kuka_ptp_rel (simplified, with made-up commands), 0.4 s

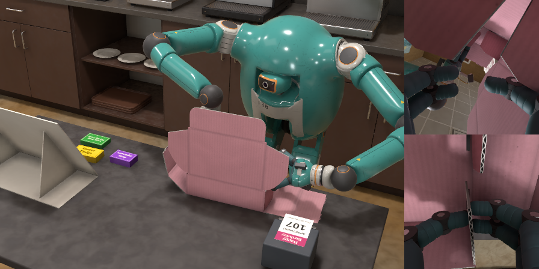R joints 113 51 -90 99 -89 80 -28, 507 -114 49, 3 -11 -99, 16 -98 11, 0, tips 0 -10 129, 12 5 130, -12 5 130. L joints 65 64 -52 85 -21 56 16, 528 106 98, -1 -99 -16, 91 6 -41, 28, tips 0 23 129, 12 -22 131, -12 -22 131. Torso joints 402. Base. Camera 1756 504 910, -79 -39 -48, -45 89 1

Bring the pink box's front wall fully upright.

R: PTP_REL {A1 -1.37, A2 -3.19, A3 0.38, A4 -8.57, A5 4.29, A6 1.99, A7 -6.28}
L: PTP_REL {A1 -2.98, A2 0.50, A3 2.26, A4 3.12, A5 -2.07, A6 -3.41, A7 -6.83}
L: GRIP(29.9)
